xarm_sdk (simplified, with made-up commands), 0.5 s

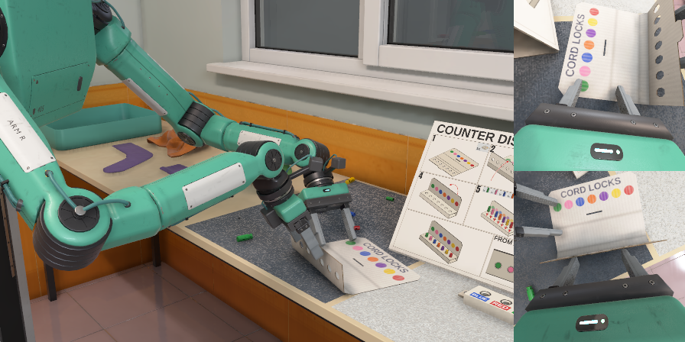R 641 -20 66, 40 25 -88, 52 -85 0, 82. L 692 128 17, 34 -56 -75, -86 -52 -1, 66. Camera 766 -1111 552, -19 94 -29, 98 19 -2
right.set_servo_cartesian([641.3, -19.9, 65.6, -179.8, -27.9, 31.4])
right.set_gripper_position(633)
left.set_servo_cartesian([692.5, 127.6, 16.7, -179.6, -41.0, -59.2])
left.set_gripper_position(508)

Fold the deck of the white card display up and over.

right.set_servo_cartesian([663.9, -6.6, 58.5, -179.7, -30.1, 31.3])
left.set_servo_cartesian([690.0, 126.4, 4.6, -179.1, -40.0, -59.9])
left.set_gripper_position(510)
